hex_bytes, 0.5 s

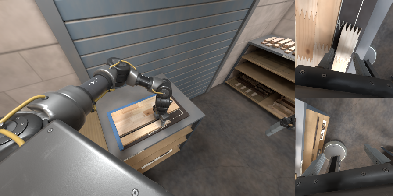R 508 411 162, 0 100 0, 88 0 -48, 110. L 82 680 398, 1 100 1, 52 1 -85, 54. Base. Head 29 49. Camera 749, 0 75 66, 100 0 0

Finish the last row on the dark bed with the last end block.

8008008008008008000002E77267C58258AD395796800800800800800
